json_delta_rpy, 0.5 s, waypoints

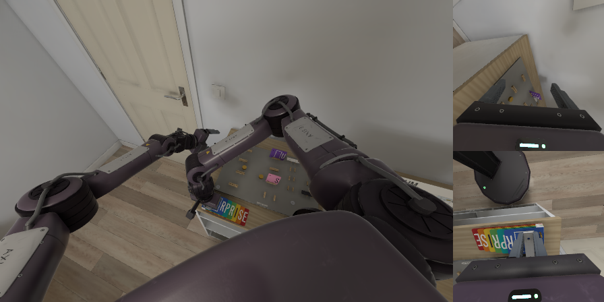R 360 -59 82, -1 0 -100, 73 68 -1, 19. L 623 -195 184, 24 -80 -55, 5 -56 83, 96. Base. Head -26 52. Camera 126 -34 754, 56 -27 -79, -44 -90 0

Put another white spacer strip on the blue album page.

{"right": {"position": {"x": 17.6, "y": 9.2, "z": -4.9}, "grip": 0.00}, "left": {"position": {"x": 0.0, "y": 0.1, "z": 0.0}}}
